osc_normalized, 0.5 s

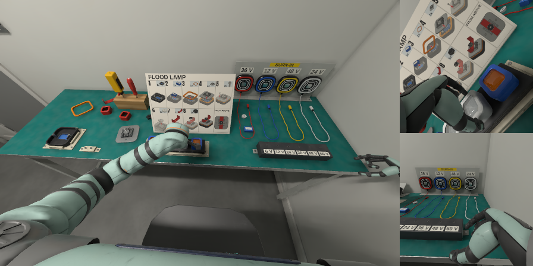R 359 -588 110, 22 66 -72, 95 -31 0, 34, tips 13 7 104, 12 70 105, 5 37 62. L 454 112 67, 0 13 -99, -100 -3 0, 38, tips 11 -4 104, 12 -72 105, 5 -37 53. Base. Camera 115 3 597, 59 5 -80, 7 -100 -1

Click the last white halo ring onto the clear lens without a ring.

[0.000, 0.000, 0.000, 0.000, 0.000, 0.000, 0.16, 0.000, 0.000, 0.000, 0.000, 0.000, 0.000, 0.000, 0.000, 0.000, -0.016, 0.295, 0.219, -0.098, -0.020, 0.026, -0.06, 0.004, -0.006, 0.001, 0.006, 0.004, 0.001, 0.000, 0.002, 0.034, 0.000, 0.000, 0.000]
